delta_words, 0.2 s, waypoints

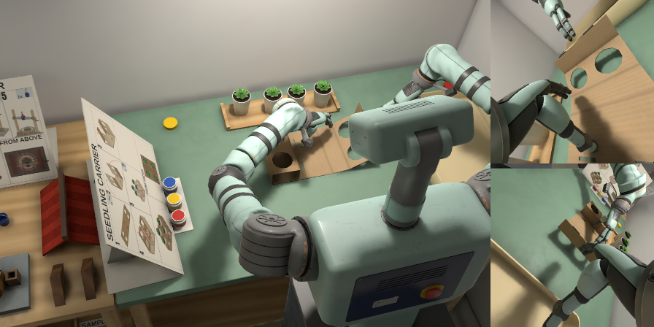R 477 1256 1092, 21 98 5, -95 22 -22, 81, tips 13 -31 90, 18 110 90, 4 110 92. L 226 1320 1065, 9 99 8, -75 12 -65, 81, tips 13 14 102, 18 -92 103, 3 -92 104. Base. Camera 1363, 1 81 59, 100 -1 0

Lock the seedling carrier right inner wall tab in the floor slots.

R left 5 down 5 near 1t500511509i500488509m500488509 L left 10 up 29 near 5 tipnear 4 cw 2 tipleft 4t500500500m500500500 B500500500
